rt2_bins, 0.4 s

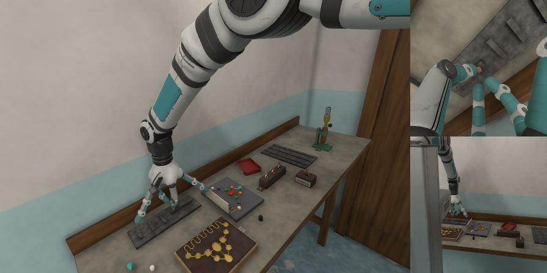R 736 6 65, 0 0 -100, 96 -27 0, 19, tips 0 -18 147, 113 -36 129, 11 14 147, -10 14 147, -113 -37 129. Base. Camera 274 262 501, 67 -63 -40, -71 -70 -9

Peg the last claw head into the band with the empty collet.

0 128 127 128 128 128 128 223 128 128 128 128 128 128 128 128 128 128 128 128 128 128 128 128 128 128
